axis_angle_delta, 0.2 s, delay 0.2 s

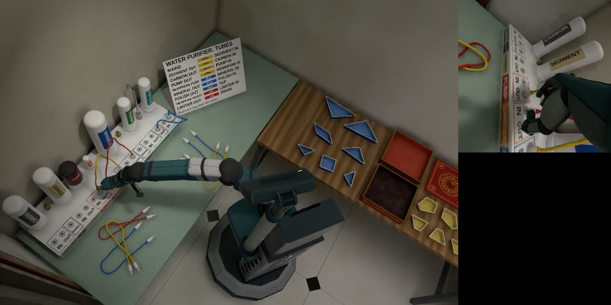R 383 639 107, 29 3 -96, 13 99 7, 20, tips 17 25 106, 16 78 109, 6 44 75. Base. Camera -260 534 1580, 38 -26 -89, -37 -92 11

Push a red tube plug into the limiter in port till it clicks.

position: -1.0 -1.7 0.9; rotation: 0.23 0.62 -0.75 19.2; gripper: 1.6; thumb: 0.0 0.0 0.1; index: 0.1 -0.9 -0.1; middle: 0.0 -0.1 0.0
base: 0.0 0.0 0.0
